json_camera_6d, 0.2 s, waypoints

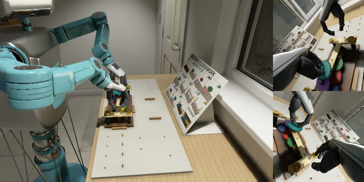R -84 62 830, 1 89 46, 87 -23 43, 22, tips 15 28 124, 24 66 125, 7 65 125. L -95 -13 990, 1 89 45, -90 -19 39, 8, tips 16 -36 124, 24 -59 125, 6 -58 125. Base. Camera 564, -1 -89 -45
{"right": {"position": [-0.084, 0.062, 0.830], "rotation": [-0.485, -0.394, 0.780, 0.874, -0.231, 0.427], "gripper": 0.022, "thumb": [0.015, 0.028, 0.124], "index": [0.024, 0.066, 0.125], "middle": [0.007, 0.065, 0.125]}, "left": {"position": [-0.095, -0.013, 0.990], "rotation": [-0.433, 0.414, -0.801, -0.901, -0.185, 0.392], "gripper": 0.008, "thumb": [0.016, -0.036, 0.124], "index": [0.024, -0.059, 0.125], "middle": [0.006, -0.058, 0.125]}, "base": [0.000, 0.000, 0.000]}

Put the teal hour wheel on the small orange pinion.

{"right": {"position": [-0.084, 0.062, 0.830], "rotation": [-0.485, -0.394, 0.780, 0.874, -0.230, 0.427], "gripper": 0.022, "thumb": [0.015, 0.029, 0.124], "index": [0.024, 0.066, 0.125], "middle": [0.007, 0.065, 0.125]}, "left": {"position": [-0.095, -0.009, 0.992], "rotation": [-0.433, 0.414, -0.801, -0.901, -0.184, 0.392], "gripper": 0.000, "thumb": [0.018, -0.048, 0.120], "index": [0.022, -0.051, 0.123], "middle": [0.006, -0.052, 0.123]}, "base": [0.000, 0.000, 0.000]}
